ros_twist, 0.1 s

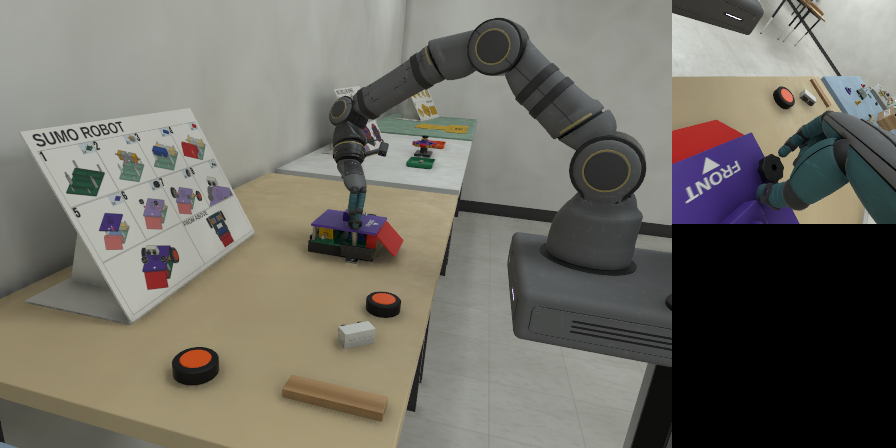R 476 -19 84, 1 0 -100, -36 93 0, 22, tips 12 15 105, 13 63 105, 5 36 62. Base. Camera 263 868 378, 26 -91 -32, -96 -29 5

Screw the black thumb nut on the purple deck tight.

twist: {linear: {x: 0.006, y: 0.007, z: -0.003}, angular: {x: 0.02, y: 0.01, z: 0.10}}
gripper: {position: 0.022}
thumb: {thumb_x: 0.000, thumb_y: 0.000, thumb_z: 0.000}
index: {index_x: 0.000, index_y: 0.000, index_z: 0.000}
middle: {middle_x: 0.000, middle_y: 0.000, middle_z: 0.000}
cmd_vel: {linear: {x: 0.000, y: 0.000}, angular: {z: 0.00}}
